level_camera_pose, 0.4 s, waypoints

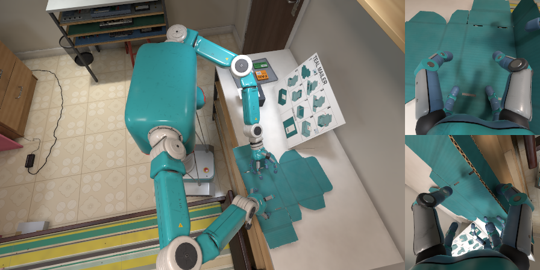R 249 926 150, 54 81 22, -37 -1 93, 92, tips 0 -53 123, 59 0 122, 0 52 123, -52 0 123. L 288 973 300, 30 62 -73, -50 -55 -67, 88, tips 0 53 123, 53 0 123, 0 -48 124, -46 0 124. Base. Camera 1014, -1 89 46, 100 1 0
R562731288554581522463499593092t500500500i500500500m500500500r500500500 L572743325530562427450445433088t500500500i500500500m500500500r500500500 B500500500

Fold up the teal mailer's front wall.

R569734289550584521463499593093i480500501 L571746325529561426450444434106t500499501i501500500m500482499r474500496
